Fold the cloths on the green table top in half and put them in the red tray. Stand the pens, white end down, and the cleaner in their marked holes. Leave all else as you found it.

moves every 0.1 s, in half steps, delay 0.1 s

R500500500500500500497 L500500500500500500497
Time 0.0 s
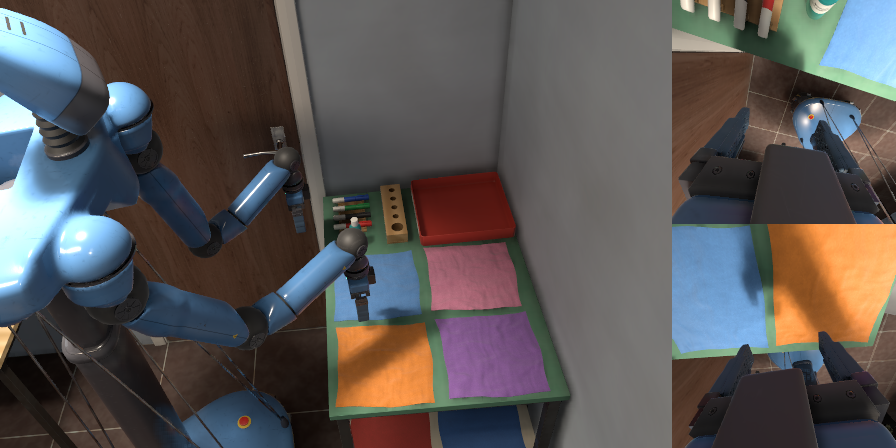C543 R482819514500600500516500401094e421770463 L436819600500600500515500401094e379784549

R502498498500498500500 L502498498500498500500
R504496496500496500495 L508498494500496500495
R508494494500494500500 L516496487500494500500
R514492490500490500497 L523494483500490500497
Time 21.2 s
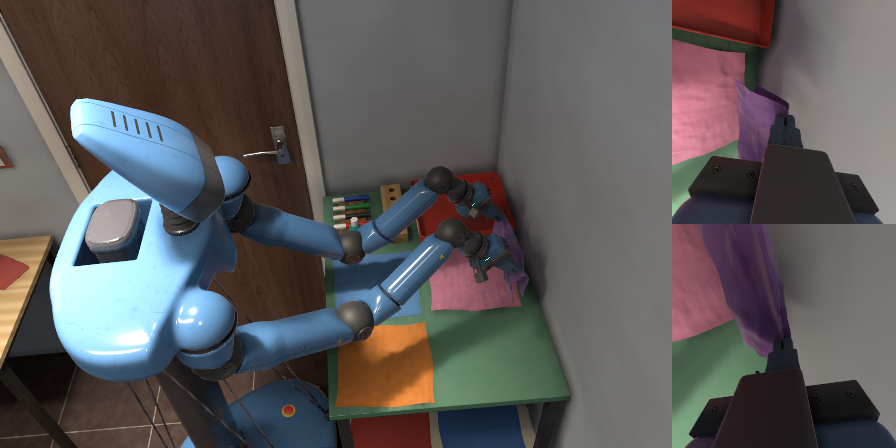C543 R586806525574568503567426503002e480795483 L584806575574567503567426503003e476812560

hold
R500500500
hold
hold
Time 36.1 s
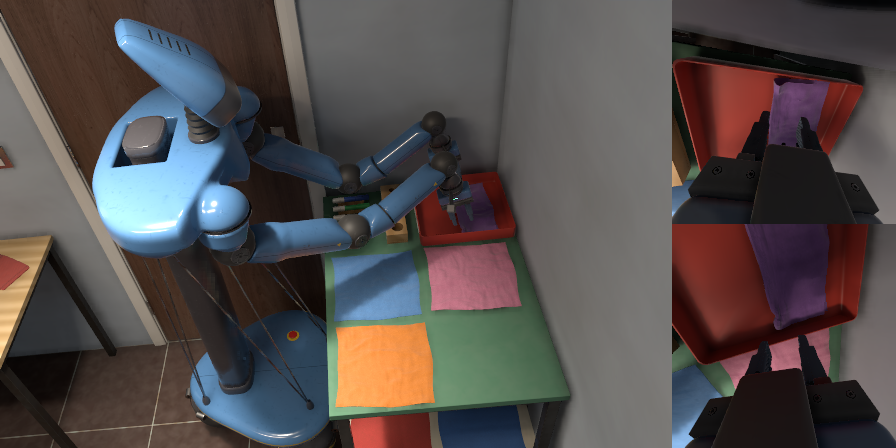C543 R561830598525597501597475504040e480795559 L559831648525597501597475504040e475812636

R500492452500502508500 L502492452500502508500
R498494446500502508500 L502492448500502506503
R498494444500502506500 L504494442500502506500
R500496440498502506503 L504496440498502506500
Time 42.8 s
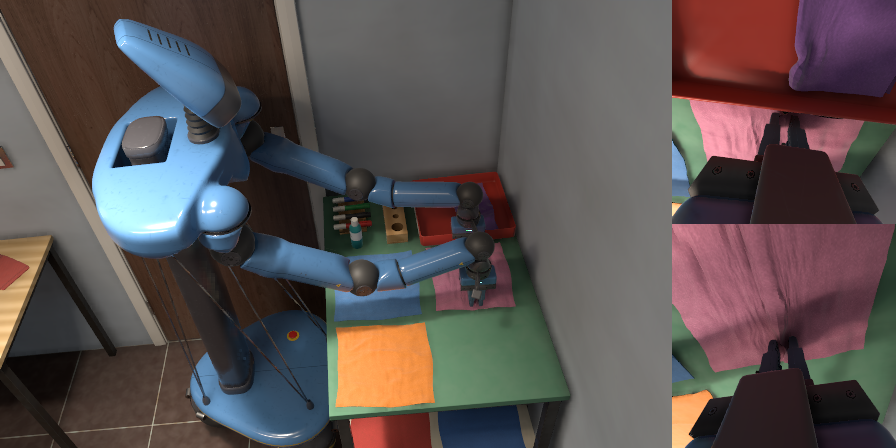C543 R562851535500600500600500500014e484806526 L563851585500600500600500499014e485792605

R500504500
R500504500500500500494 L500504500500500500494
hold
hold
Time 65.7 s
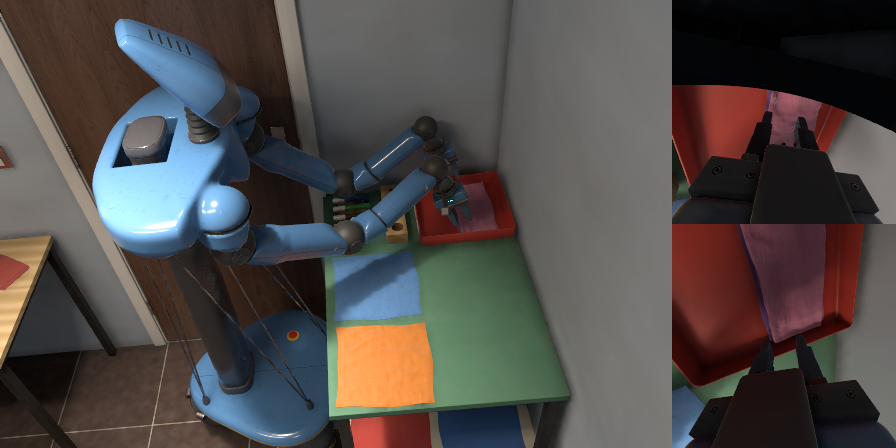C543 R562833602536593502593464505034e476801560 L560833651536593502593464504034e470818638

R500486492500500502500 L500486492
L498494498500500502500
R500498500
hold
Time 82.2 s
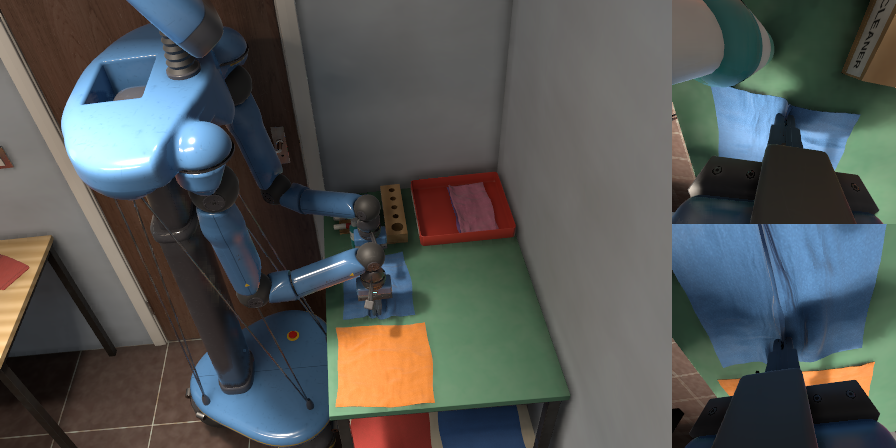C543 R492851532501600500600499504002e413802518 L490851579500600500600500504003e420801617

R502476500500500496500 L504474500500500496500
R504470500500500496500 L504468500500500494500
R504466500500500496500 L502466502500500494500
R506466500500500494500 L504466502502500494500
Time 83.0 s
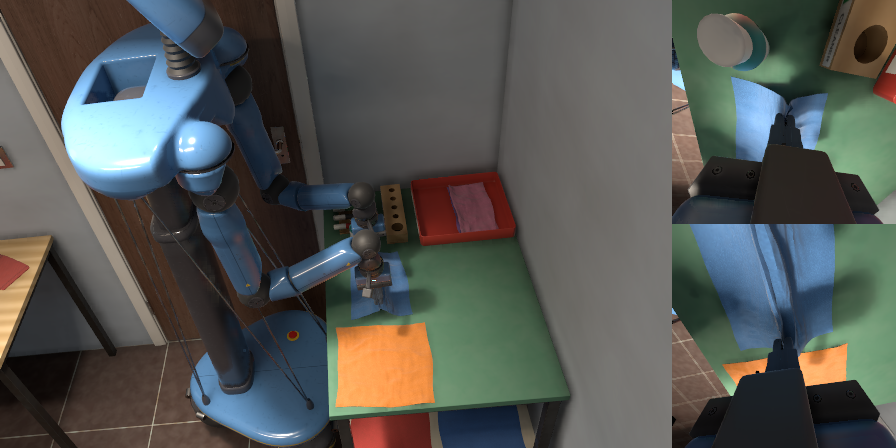C543 R494838532508600500600492504002e413802519 L492838579509600500600491504003e419801617

R516466501502500488500 L516466499502500488500
R518466501500500486500 L520466499502500488500
R520466501500500486500 L522464501502500486500
R522466501502500488500 L522464501500500486500
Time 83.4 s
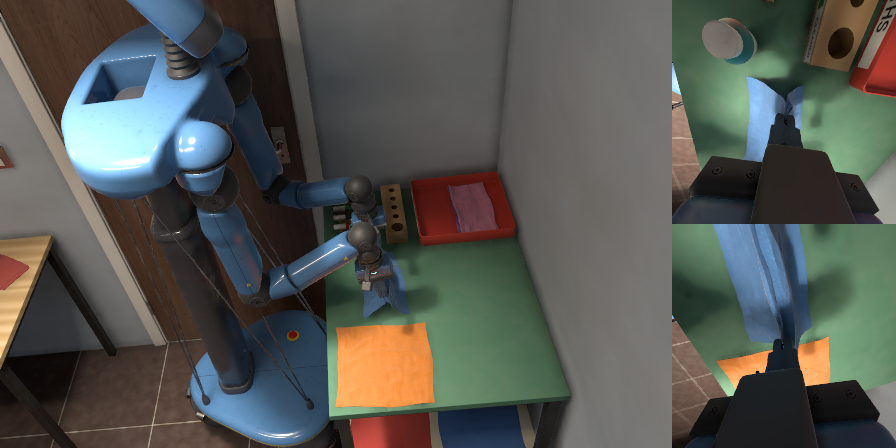C543 R498830532518598500598482504002e414802519 L496830579517598501598482504003e420801616

R524464501502500488500 L524464503500500488500
R528464503500500488500 L528464503502500488500
R532462503500500488500 L530464503502500488500
R534462505500500488500 L534462505502500488500
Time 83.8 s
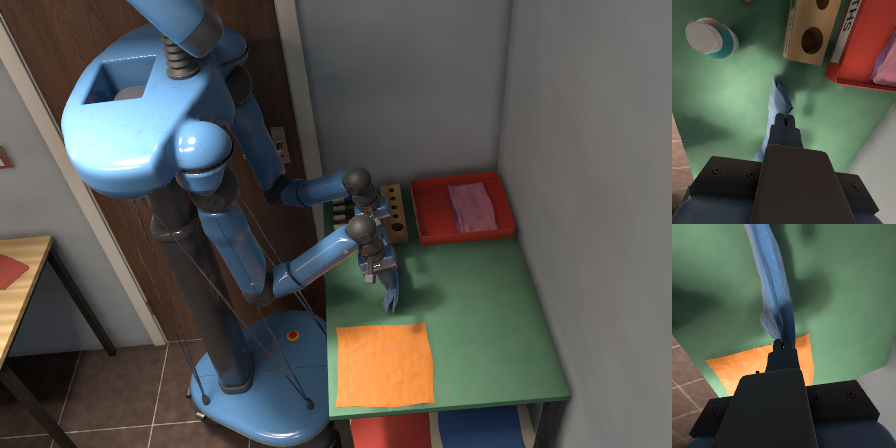C543 R503823533526596501596474504002e417802519 L501823580527596501596473504003e422800615

R538460505500500488500 L540458507500500488500
R544460506502500488500 L544458506500500488500
R546460506502500490500 L546460506502500490500
R548464506500500490500 L546464508502500490500
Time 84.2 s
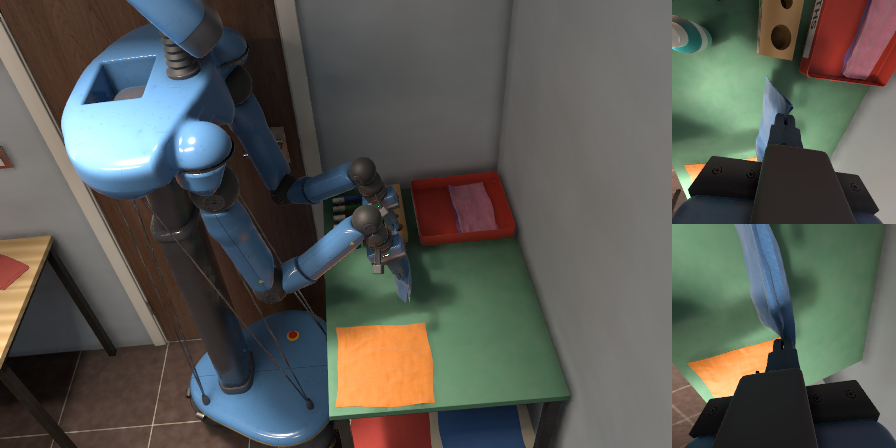C543 R512814534534594501594466504002e424801520 L510814581535594501594465504003e428799613

R548468506500500490500 L548468508500500490500
R548472508500500490500 L548472508500500490500
R546478508500500490500 L546478508502500490500
R544482510502500492500 L544482510502500492500
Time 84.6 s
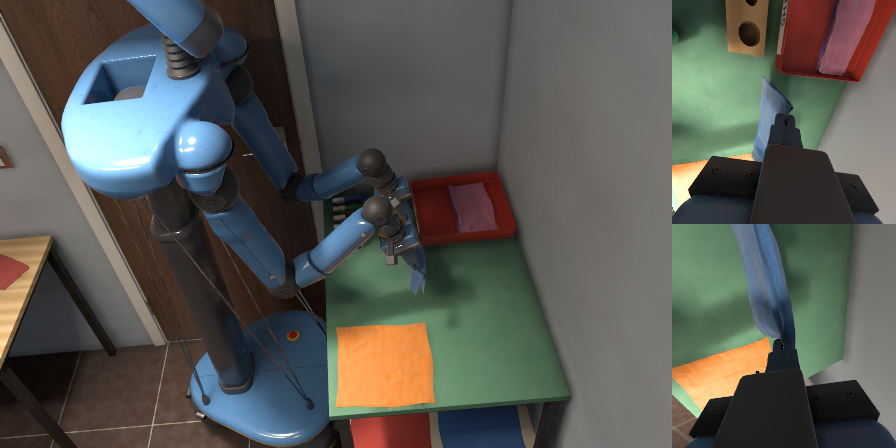C543 R523807535541591501591459504002e433799522 L521807583541591501591459504003e435796611

R543486517502500492500 L543486517500500492500
R543488525500500492500 L543488525500500492500
R543488533500500494500 L543490533500500494500
R543490539500500494500 L543488539500500494500
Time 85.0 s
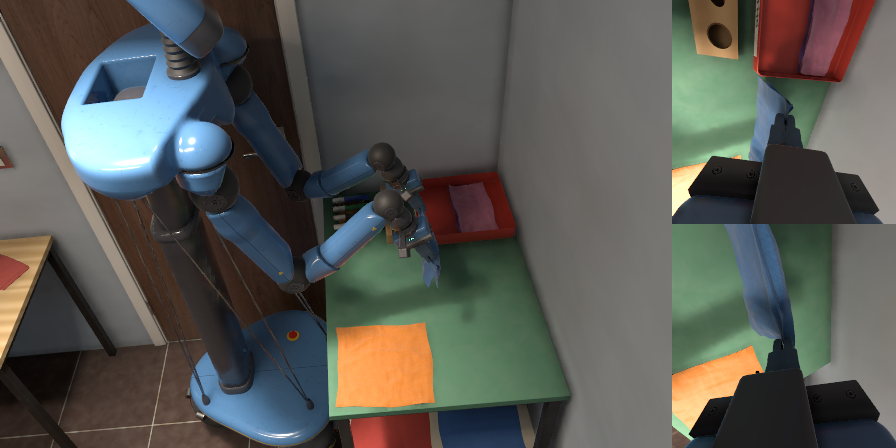C543 R533804540546589502589454504002e440797524 L531804587546589502589454504003e440794611

R544490545500500494500 L542490545500500494500
R540490549500500494500 L540492549502498494500
R538492551502500494500 L540492551502498494500
R538494551502500494500 L538492553500500494500
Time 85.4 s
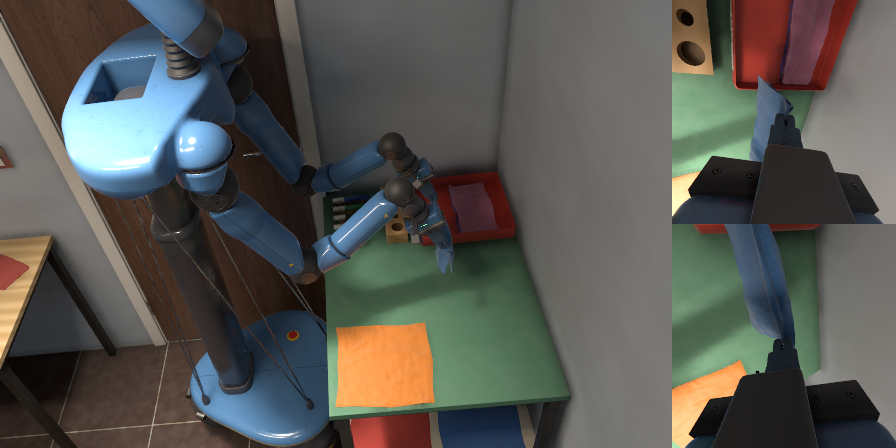C543 R542803549549587501587451504002e447793529 L540802597549587502587451504003e444792614

R536494553500500494500 L536492553500500494500
R534494551500500494500 L534496551500500494500
R532496549500500494500 L530498549500500494500
R528498549 L528498551502500494500
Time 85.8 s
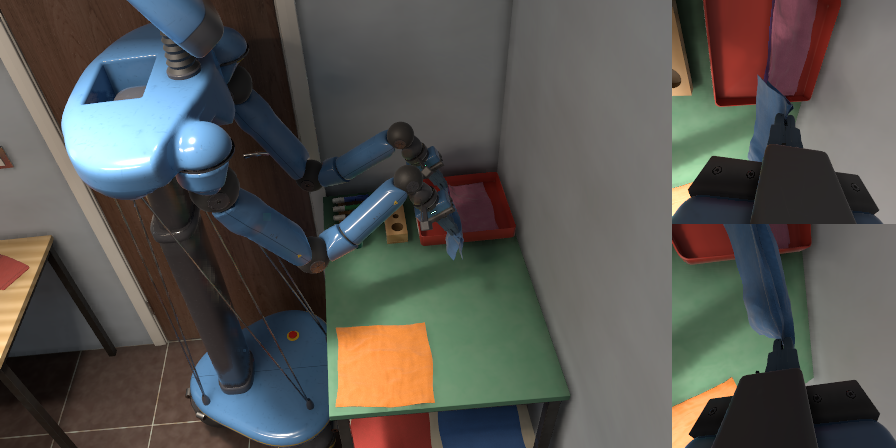C543 R550802561552585502585448504002e453789534 L548801608552585502585448504003e448791618

R526500551502500494500 L528500553502500496500
R526502557502500494500 L526500557500500496500
R526502559500500494500 L524502561500500494500
R524502563 L524504563500500494500
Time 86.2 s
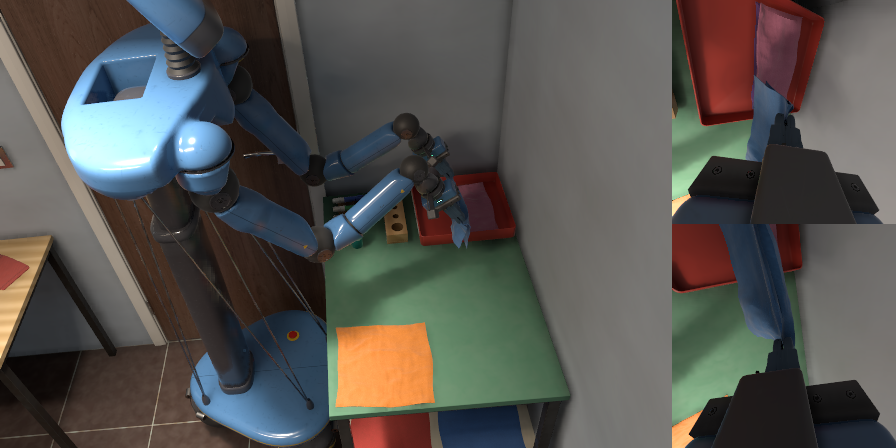C543 R556802573555583502583445503002e457785540 L554802620555583502583445504003e451790622

R522504565500500496500 L524504565502500496500
R522504565502500494500 L522504565502500496500
R520506563 L520506563500500494500
R518506559500500496500 L518506559500500494500
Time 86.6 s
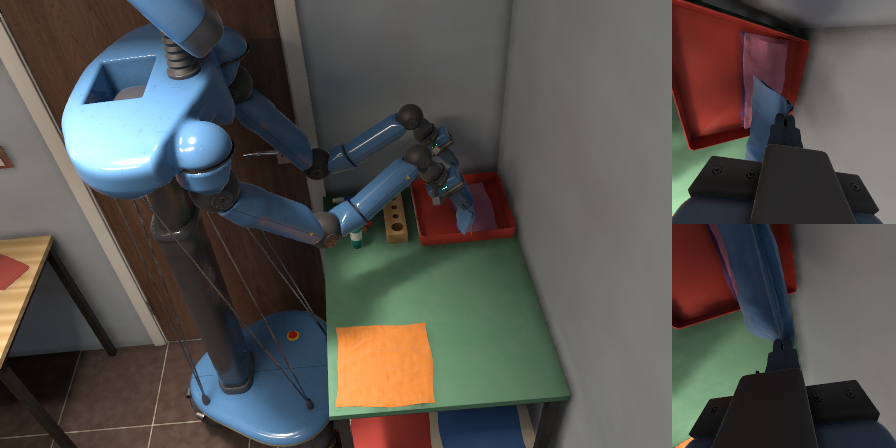C543 R562803587558582502582442503002e461780547 L560803634558582502582442503003e453788628

R518506553500500494500 L516506555
R516508547 L516508549502500496500
R513510540502500496500 L515508541
R511508532 L513508530500498496500
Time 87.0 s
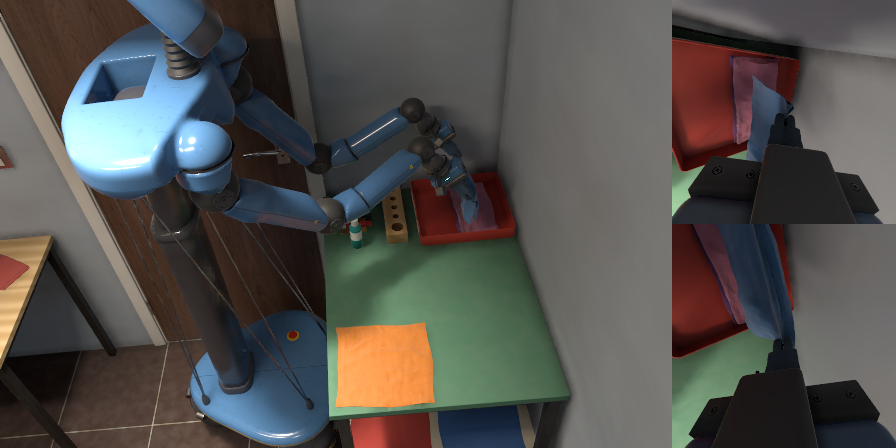C543 R566805599560580502580440503002e464774554 L563805646560580502580440503003e454787633

R509510522500500496500 L509510522500498496500
R508512514 L506514514500500496500
R508518508500498496500 L506518508500500496500
R508520504 L508520506500500496500
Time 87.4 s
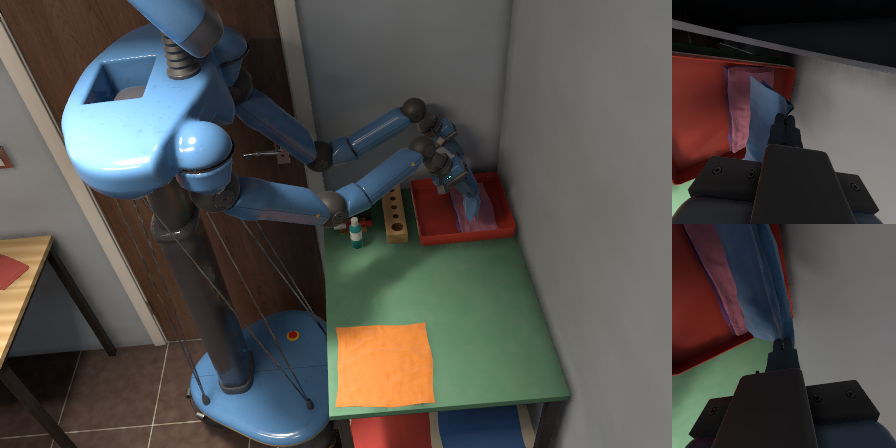C543 R568808603562579502579438503002e466771557 L566808650562578502578438504003e455787635

R506524504500500496500 L506524504
R506524504 L506526504502500496500
R504524504 L504524504
R502518502500500498500 L502518504
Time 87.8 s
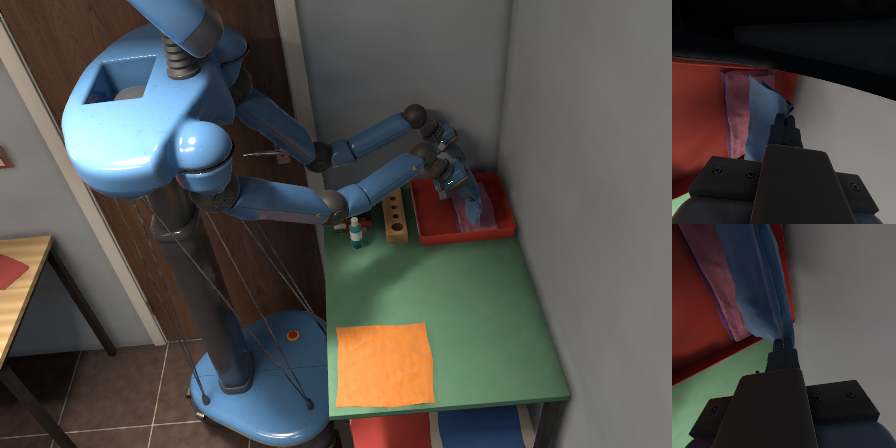C543 R569813604563577502577437504002e466770557 L567813651564577503577436503003e454787635

R500512502 L502512502500500498500
R500506500
hold
hold
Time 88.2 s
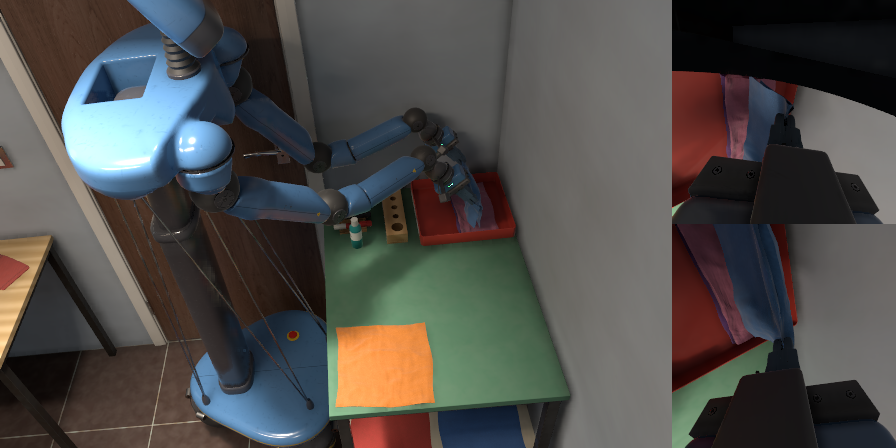C543 R570816604564577502577436504002e466770558 L568816652565576503576435503003e453788635

hold
hold
hold
hold
hold
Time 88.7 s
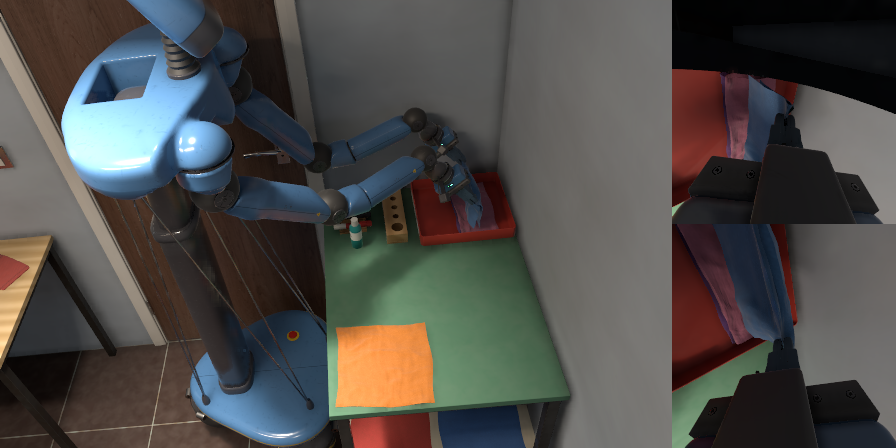C543 R570816604564577502577436504002e466770557 L568816652564576503576435503003e453788635

R498502500 L496502500
R494506500 L494506500
R492510498 L492510500
R490512498 L490512500
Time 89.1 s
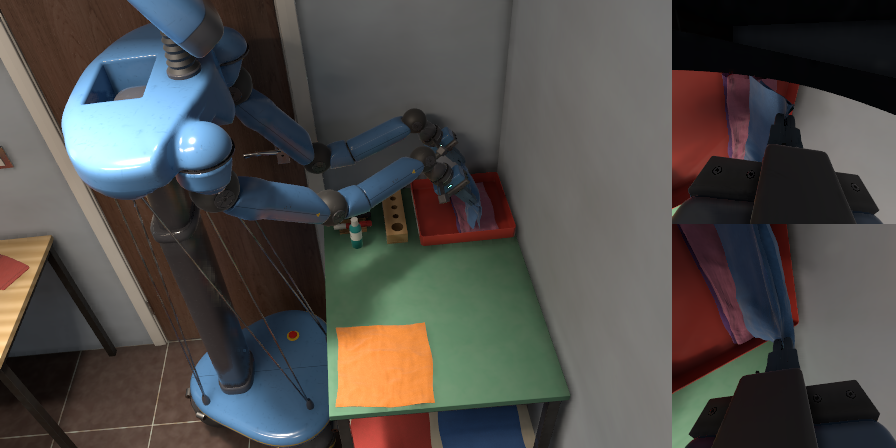C543 R569817604564577502577436504002e466770557 L567817652564576503576435503003e452788635

R488514500 L488512498
R488514500 L488512498500500500500
R488512498 L490514500
R490512498 L490514500500500502500
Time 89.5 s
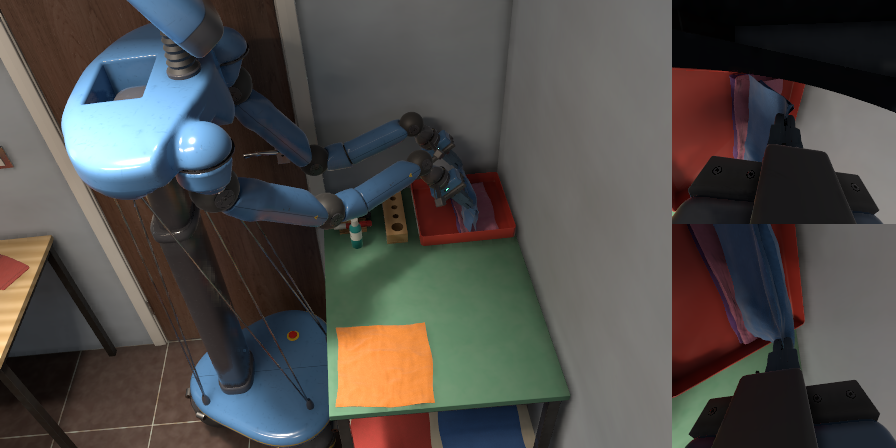C543 R567820604564577502577436504002e464772557 L565820651564576503576436503003e450789635

R490514498500500502500 L488514498
R490514498500500504500 L490514498500500504500
R490514498500500506500 L490514500500500506500
R488514498500500506500 L488512500498500506500
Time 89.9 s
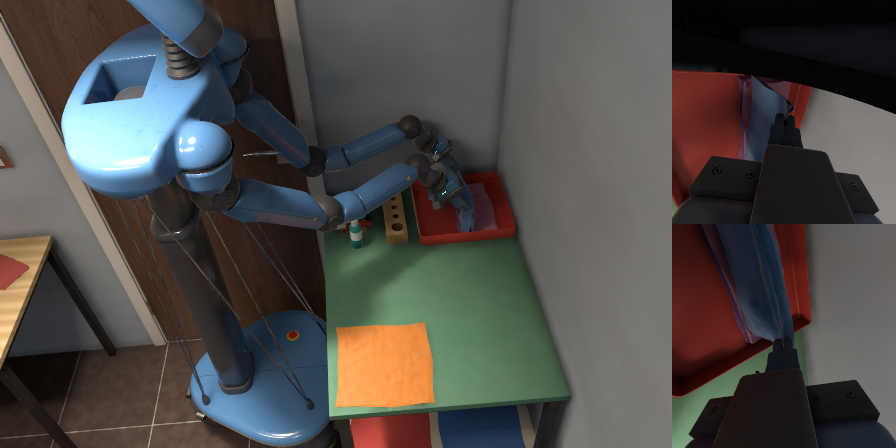C543 R564823604562578502578438504002e463774556 L562823651562578503578438503003e448790634

R488514498500500506500 L488514498498500506500
R488514498500500506500 L488514498500500506500
R488512498500502506500 L486512498500500506500
R486512498498502506500 L486512498500500506500
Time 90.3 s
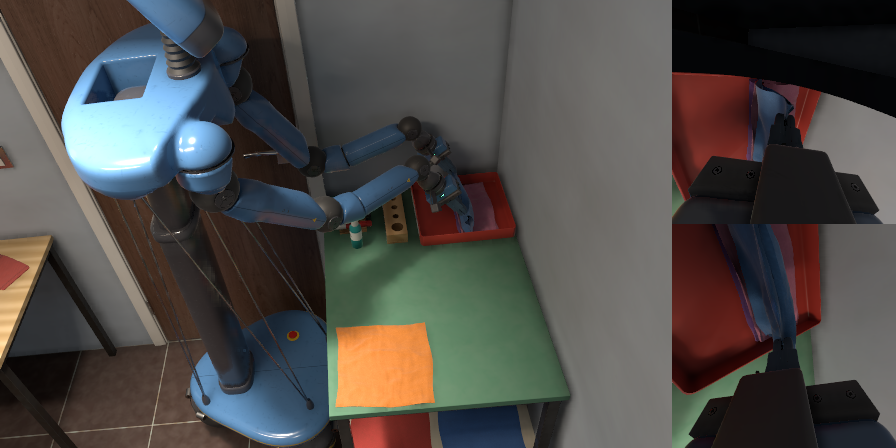C543 R562826604558581503581441504002e462774556 L560826651558581502581442504003e448791634

R486512500498500508500 L486512500500500506500
R486512500500500508500 L486514500500500508500
R486512498500500508500 L484514501500500508500
R484514499500500508500 L484512499498500508500
